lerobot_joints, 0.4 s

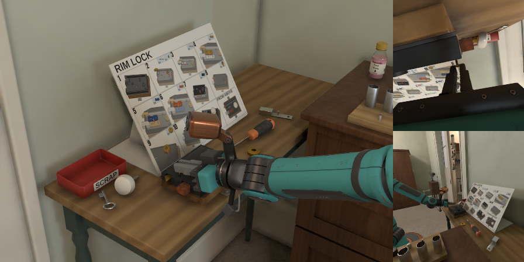R joints -5 -8 131 122 29 -132, 693 144 78, 84 48 -26, -50 87 0, 8. Base. Camera -200 497 725, 79 -35 -50, -40 -92 1
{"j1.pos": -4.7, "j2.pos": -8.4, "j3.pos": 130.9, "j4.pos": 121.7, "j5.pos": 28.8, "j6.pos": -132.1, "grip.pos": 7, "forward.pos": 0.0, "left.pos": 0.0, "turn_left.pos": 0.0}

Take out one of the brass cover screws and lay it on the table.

{"j1.pos": -1.5, "j2.pos": -8.5, "j3.pos": 125.3, "j4.pos": 85.8, "j5.pos": 37.7, "j6.pos": -104.3, "grip.pos": 0, "forward.pos": 0.0, "left.pos": -0.2, "turn_left.pos": 0.0}
